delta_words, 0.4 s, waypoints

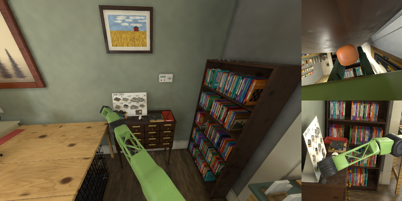R -325 723 1038, 85 50 14, -16 0 99, 32. Camera 744, 0 43 90, 100 0 0

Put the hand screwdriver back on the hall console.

R down 7 away 1 tipaway 0 close 32
